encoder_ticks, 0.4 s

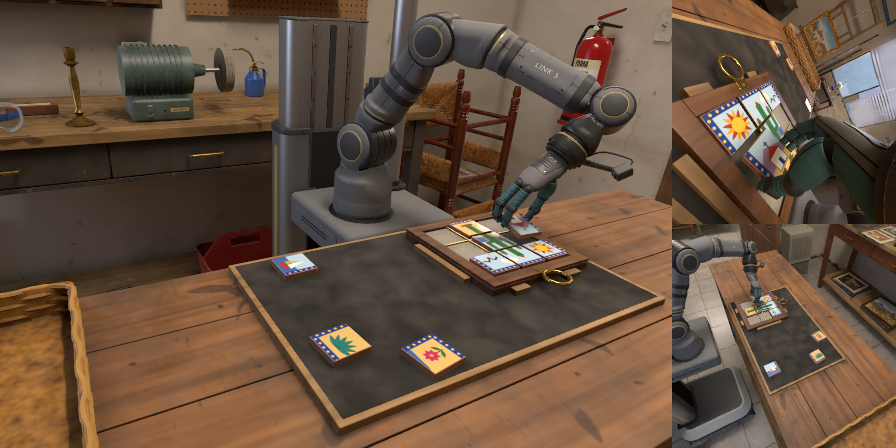R joints -17 26 11 87 -33 100 117, 425 72 62, -26 -5 -96, 0 -100 5, 48, tips 13 10 105, 18 70 105, 4 70 105. Torso joints 422. Base. Camera 927 -573 372, -79 46 -41, 49 87 5
1859,2340,2171,3033,1669,3190,3375,48,13,10,105,18,70,105,4,70,105,422,0,0,2048

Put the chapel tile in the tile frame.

1864,2360,2169,3027,1678,3187,3372,33,14,21,104,18,63,104,4,66,104,422,0,0,2048
